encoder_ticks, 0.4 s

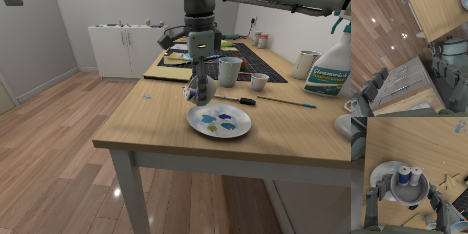R joints 109 -9 -89 60 -80 96 -47, 567 161 76, 13 -3 -99, 89 45 11, 83. L joints 15 139 -5 85 138 -106 -7, 348 498 277, 0 0 -100, 0 -100 0, 116. Torso joints 178. Camera 149 38 277, 76 35 -55, 42 -91 0
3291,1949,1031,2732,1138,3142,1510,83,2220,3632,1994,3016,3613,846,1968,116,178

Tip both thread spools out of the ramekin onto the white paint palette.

3316,1983,962,2829,1067,3171,1417,69,2221,3632,1994,3016,3613,847,1969,116,178
